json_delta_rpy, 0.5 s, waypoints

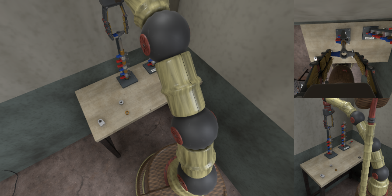R 681 153 1089, -9 -2 -100, 30 -95 -1, 68. Base. Camera 45 176 1502, 50 -13 -85, -25 -97 0

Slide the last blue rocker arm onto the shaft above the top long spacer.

{"arm": {"position": {"x": -0.6, "y": -0.4, "z": -27.9}, "grip": 0.45}, "base": {"forward": 0.1, "left": -0.1, "turn_left": 0.0}}
